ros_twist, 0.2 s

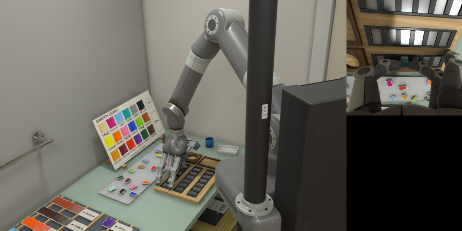R 520 190 28, -4 5 -100, -68 73 6, 13, tips 0 -19 157, 30 104 172, 0 17 160, -30 102 173. Base. Camera -659 500 843, 88 -23 -41, -28 -96 -6

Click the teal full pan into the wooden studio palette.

twist: {linear: {x: 0.004, y: 0.001, z: 0.042}, angular: {x: 0.00, y: 0.00, z: 0.00}}
gripper: {position: 0.017}
thumb: {thumb_x: 0.000, thumb_y: 0.000, thumb_z: 0.000}
index: {index_x: 0.000, index_y: 0.000, index_z: 0.000}
middle: {middle_x: 0.000, middle_y: 0.000, middle_z: 0.000}
ring: {ring_x: 0.000, ring_y: 0.000, ring_z: 0.000}
cmd_vel: {linear: {x: 0.000, y: 0.000}, angular: {z: 0.00}}
